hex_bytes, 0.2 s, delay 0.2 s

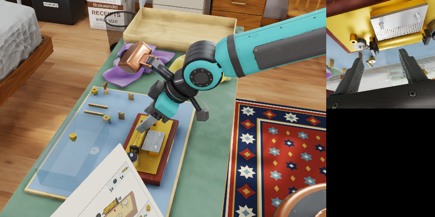R -31 569 630, -56 82 14, -24 0 -97, 60. Camera 662, 1 65 76, 100 -2 0

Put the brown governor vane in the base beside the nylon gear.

6C66798D88007EE7FD9F9
